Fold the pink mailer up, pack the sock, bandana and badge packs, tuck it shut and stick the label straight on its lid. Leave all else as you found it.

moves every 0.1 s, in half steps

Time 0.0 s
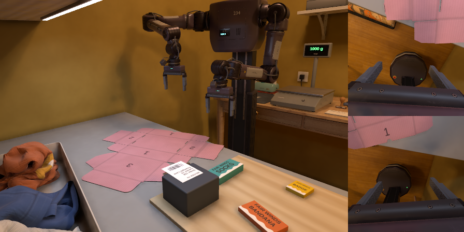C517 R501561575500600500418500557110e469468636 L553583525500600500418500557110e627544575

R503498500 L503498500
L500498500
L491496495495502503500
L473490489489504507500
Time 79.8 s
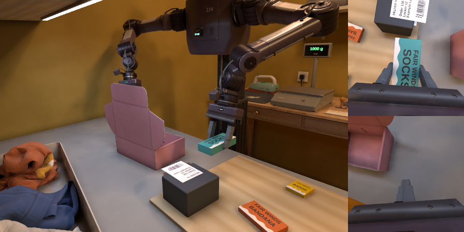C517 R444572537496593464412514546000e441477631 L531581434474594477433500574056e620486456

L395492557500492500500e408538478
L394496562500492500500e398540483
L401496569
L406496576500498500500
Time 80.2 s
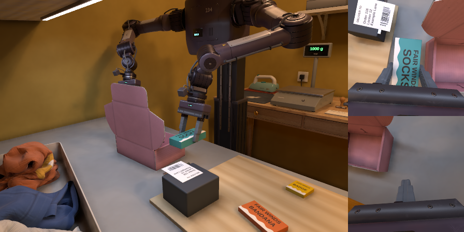C517 R443573537496593464412514546000e441477631 L508581448476594476430500571056e600494452

L411496580
L412498581
L412500581e392522523
L412498581e390516532
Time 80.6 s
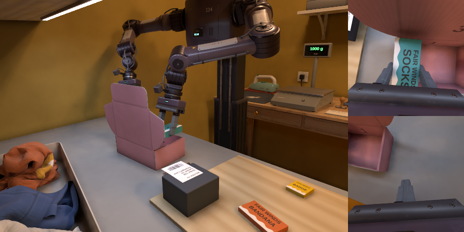C517 R443573537496593464412514546000e441477631 L487581466476594476429500571056e577501456

L414498582e394516540
L415500581499500502500e397514548
L423514574e409514556
L437528563e428514555
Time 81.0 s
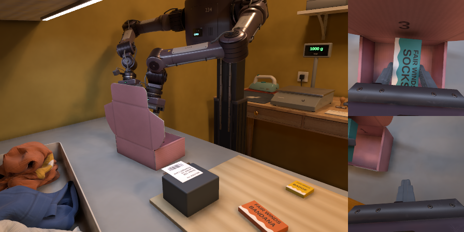C517 R443573537496593464412514546000e441477631 L469583483476594476429500571056e555504466

L466522537
hold
L504498498
hold
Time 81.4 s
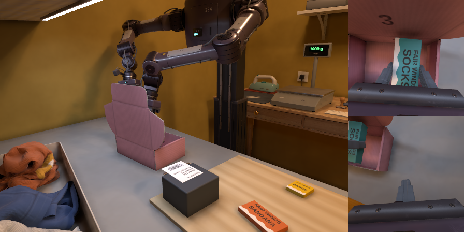C517 R443573537496593464412514546000e441477631 L466586485476594476429500571056e550506470

hold
hold
L500538500500498500500
L501578498
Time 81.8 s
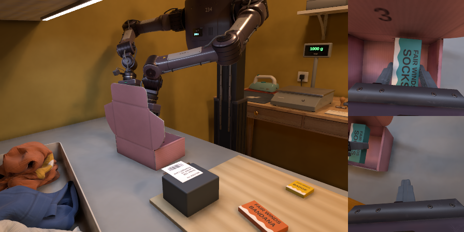C517 R443573537496593464412514546000e441477631 L465592485476594476429500570056e550507471

L502592497500496500500
L502584497500496500509e488522528
L503558500
L503526500
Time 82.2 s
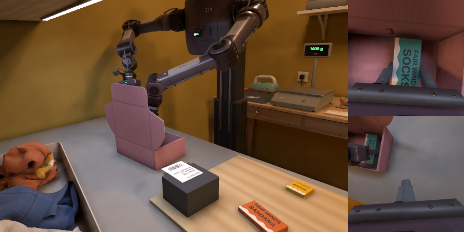C517 R443573537496593464412514546000e441477631 L465607485477594475427500569056e548512476

L504510501
L504502501
hold
hold
hold
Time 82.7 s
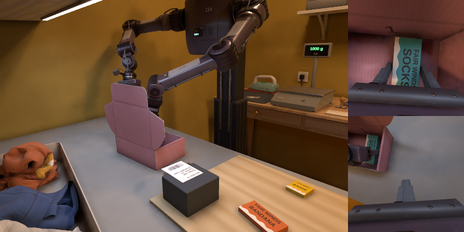C517 R443573537496593464412514546000e441477631 L465608485477594475427500569065e548512477

L503490500
L503448500
L506404499e504472473
L511388493e506466467
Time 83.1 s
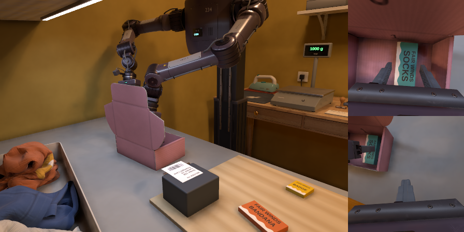C517 R443573537496593464412514546000e441477631 L466594485476594475428500569065e549509473

L524396483500500500511e515470466
L552434457e545478457
L579474433e574486449
L592494423e591488450
